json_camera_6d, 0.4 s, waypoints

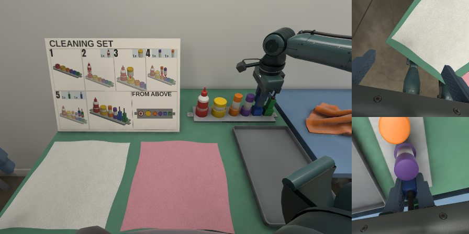R 299 -58 608, 9 70 71, 0 -71 70, 19. L -359 106 287, 0 74 67, 91 -28 32, 110. Base. Head -25 42. Camera 435, 0 -74 -67
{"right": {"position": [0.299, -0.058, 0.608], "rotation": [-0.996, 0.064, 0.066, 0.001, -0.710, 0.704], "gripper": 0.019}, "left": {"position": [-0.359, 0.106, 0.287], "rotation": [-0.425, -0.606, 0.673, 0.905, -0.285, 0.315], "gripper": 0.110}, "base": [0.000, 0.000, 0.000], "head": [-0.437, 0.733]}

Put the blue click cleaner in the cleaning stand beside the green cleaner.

{"right": {"position": [0.301, -0.050, 0.619], "rotation": [-0.999, 0.027, 0.028, 0.003, -0.670, 0.742], "gripper": 0.009}, "left": {"position": [-0.359, 0.106, 0.287], "rotation": [-0.425, -0.606, 0.673, 0.905, -0.285, 0.315], "gripper": 0.110}, "base": [0.000, 0.000, 0.000], "head": [-0.437, 0.733]}
